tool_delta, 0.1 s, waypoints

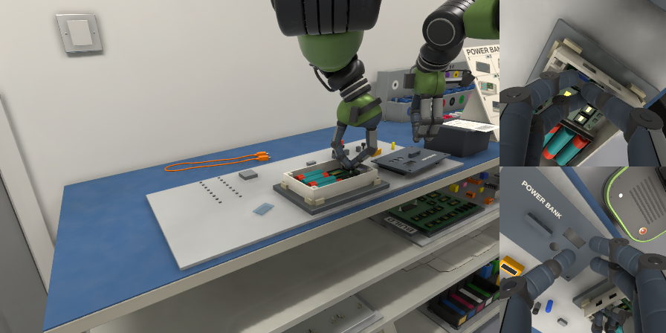R 369 203 663, 0 100 0, -11 0 -99, 13, tips 0 -16 145, 12 15 147, -12 14 146. L 211 253 648, -8 99 9, 82 12 -56, 0, tips 0 7 145, 12 -12 147, -12 -2 145. Base. Camera 308, -3 36 93, 100 7 0

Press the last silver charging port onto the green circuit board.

R500500500500500499499t500501500i500500500m500500500 L498502512500500500500t500494498i500514494m500502499 B499500500
